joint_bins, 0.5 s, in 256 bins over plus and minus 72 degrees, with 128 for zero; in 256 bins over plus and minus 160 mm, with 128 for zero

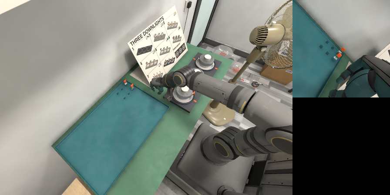R joints 24 -15 14 122 14 35 -15, 443 -24 117, 3 0 -100, 100 -3 3, 7, tips 13 25 104, 13 54 105, 6 36 62. Torso joints 482. Base. Camera 238 287 688, 34 -38 -86, -80 -60 -5

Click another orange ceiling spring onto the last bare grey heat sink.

121 176 135 77 91 136 158 23 128 128 128 128 128 128 128 128 128 128 128 128 128
